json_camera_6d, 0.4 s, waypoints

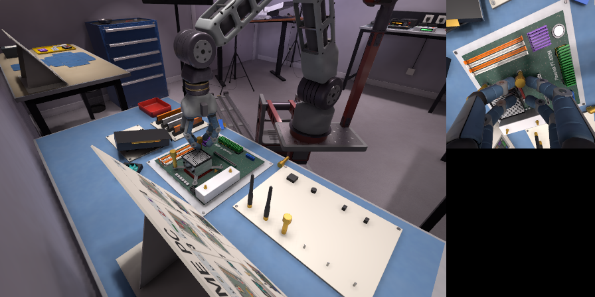R -64 -23 647, 0 81 58, 92 -23 32, 15, tips 18 -15 147, 18 16 146, -18 15 147, -18 -15 146. Base. Camera 439, -1 -81 -59
{"arm": {"position": [-0.064, -0.023, 0.647], "rotation": [-0.393, -0.533, 0.749, 0.920, -0.232, 0.317], "gripper": 0.015, "thumb": [0.018, -0.015, 0.147], "index": [0.018, 0.016, 0.146], "middle": [-0.018, 0.015, 0.147], "ring": [-0.018, -0.015, 0.146]}, "base": [0.000, 0.000, 0.000]}

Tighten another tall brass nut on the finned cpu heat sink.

{"arm": {"position": [-0.065, -0.023, 0.646], "rotation": [-0.320, -0.547, 0.774, 0.947, -0.190, 0.258], "gripper": 0.000, "thumb": [0.019, -0.006, 0.143], "index": [0.018, 0.004, 0.142], "middle": [-0.018, 0.003, 0.142], "ring": [-0.018, -0.004, 0.142]}, "base": [0.000, 0.000, 0.000]}
